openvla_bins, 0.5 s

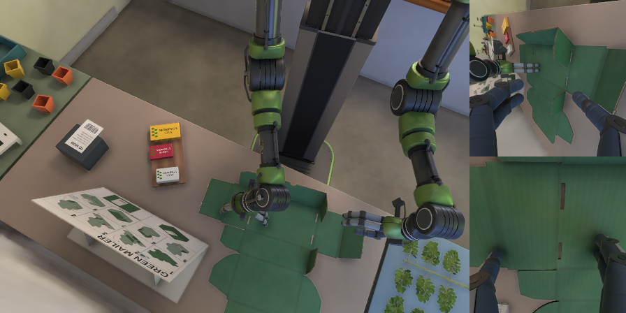R 31 196 1084, 0 44 90, 98 19 -9, 126, tips 0 -75 145, 12 74 146, -12 74 147. L 338 197 934, -74 6 67, 60 52 61, 70, tips 0 44 145, 12 -42 147, -12 -42 147. Base. Camera 1936, 1 -44 -90

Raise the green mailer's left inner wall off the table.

128 128 128 128 128 128 237 128 127 128 128 128 128 128 128 128 142 158 184 135 111 136 142 128 128 128 128 128 128 128 128 128 128 128 128
